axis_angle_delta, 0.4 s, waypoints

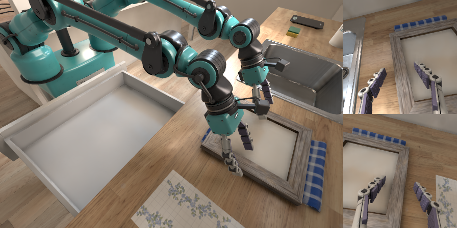R 926 -100 193, 61 0 -79, 0 -100 0, 80. L 926 133 193, 61 0 -79, 0 -100 1, 80. Camera 875 -398 592, -34 57 -75, 81 58 6

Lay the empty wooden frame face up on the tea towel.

right position: -6.9 0.1 5.9
left position: -6.9 -0.1 5.9
